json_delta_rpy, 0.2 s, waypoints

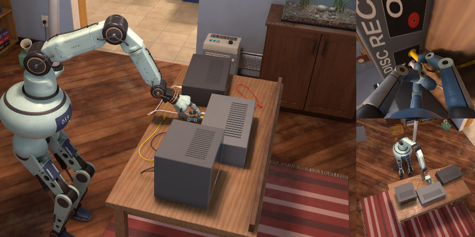R 670 221 53, 77 24 -59, -63 39 -67, 19, tips 0 28 101, 12 7 145, -5 9 143. Base. Camera 1052 -1515 1307, -22 78 -58, 95 30 3

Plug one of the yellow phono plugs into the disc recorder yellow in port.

{"arm": {"position": {"x": 4.5, "y": -0.8, "z": 0.0}, "rotation": {"roll": 0.1, "pitch": -0.5, "yaw": -0.2}, "grip": 0.02, "thumb": {"thumb_x": 0.0, "thumb_y": -0.1, "thumb_z": -0.8}, "index": {"index_x": -9.4, "index_y": -2.6, "index_z": -4.1}, "middle": {"middle_x": 7.0, "middle_y": -7.9, "middle_z": -4.8}}, "base": {"forward": 0.1, "left": 0.1, "turn_left": 0.0}}
